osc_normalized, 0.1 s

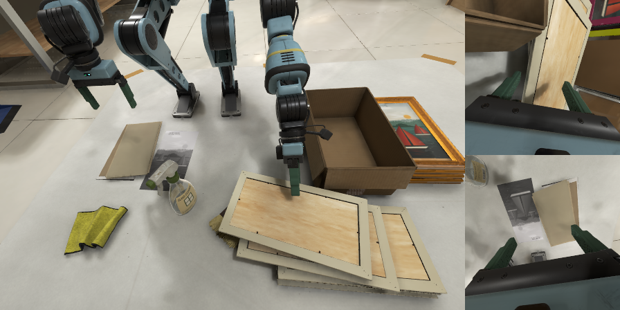R 341 -201 263, 0 0 -100, 0 -100 0, 110. L 522 330 104, 66 8 -75, 74 -23 63, 84. Camera 837 215 604, -65 -10 -76, -6 99 -8

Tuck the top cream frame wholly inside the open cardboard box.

[0.000, 0.000, 0.000, 0.000, 0.000, 0.000, -1.00, 0.026, 0.004, -0.034, 0.000, 0.000, 0.000, -0.52]
